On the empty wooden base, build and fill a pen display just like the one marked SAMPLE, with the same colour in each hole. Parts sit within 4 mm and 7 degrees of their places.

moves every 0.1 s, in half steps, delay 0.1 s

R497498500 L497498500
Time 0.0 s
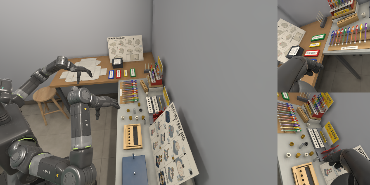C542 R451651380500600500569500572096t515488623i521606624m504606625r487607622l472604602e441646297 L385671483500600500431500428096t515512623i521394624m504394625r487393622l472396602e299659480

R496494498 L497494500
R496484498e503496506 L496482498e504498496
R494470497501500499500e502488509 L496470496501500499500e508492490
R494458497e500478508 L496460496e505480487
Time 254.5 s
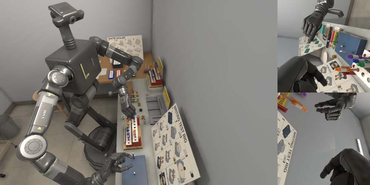C542 R485673322599484497496458591009t515530624i516564625m506544574r490541566l479539560e389634320 L487673394558579480518511598009t515470624i515436625m507457574r490460566l479461559e489647501

L504466608492502527500e500478622
L503470611490502528500e487474631
L503476613490502528500e474470638
L505486615490502528500e460466637
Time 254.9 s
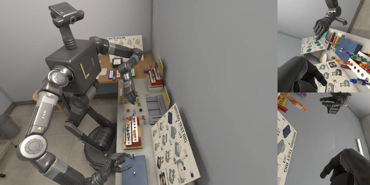C542 R485673322599484497496458591009t515530624i516564625m506544574r490541566l479539560e389634320 L487665416543586474517521596009t515470624i515436625m507457574r490460566l479461559e489642527

L506496616492502529500
L506498616492502529500
L505500615492502529500
L505504615489502529500
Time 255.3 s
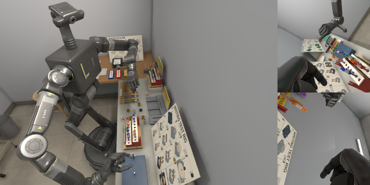C542 R485673322599484497496458591009t515530624i516564625m506544574r490541566l479539560e389634320 L487664439525591467513530594009t515470624i515436625m507457574r490460566l479461559e478634555

L506510614489502529500
L509522611490502528500
L509536608492502527500
L508552601490500525500
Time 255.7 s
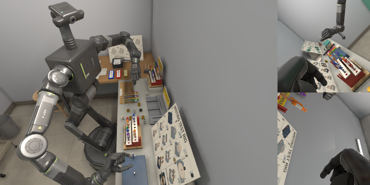C542 R485673322599484497496458591009t515530624i516564625m506544574r490541566l479539560e389634320 L487666462506591460508540591009t515470624i515436625m507457574r490460566l479461559e460625575

L506564592492500524500
L505576585492502521500
L506580578493502520500
L506584575495502518500
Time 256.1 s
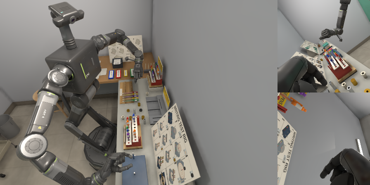C542 R485673322599484497496458591009t515530624i516564625m506544574r490541566l479539560e389634320 L487678481491588454501546589009t515470624i515436625m507457574r490460566l479461559e449624581

L504584575495502518500
L504582575495502518500
L504582572494502517500e512532486
L503580565495502515500e511544482
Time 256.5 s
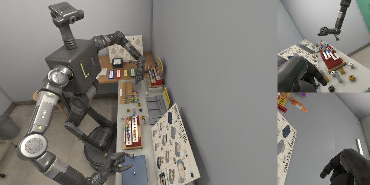C542 R485673322599484497496458591009t515530624i516564625m506544574r490541566l479539560e389634320 L488696497479584450496550586009t515470624i515436625m507457574r490460566l479461559e447629581

L503576554497502514500e505556479
L500564533e497556481
L499546511e496544484
L500524500e495524491
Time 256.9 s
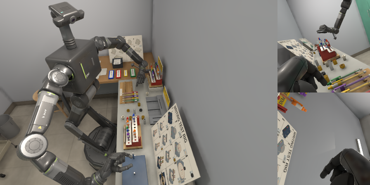C542 R485673322599484497496458591009t515530624i516564625m506544574r490541566l479539560e389634320 L488711508471580447492553584009t515470624i515436625m507457574r490460566l479461559e449639577

Le497508497
hold
L501498501
L501502501
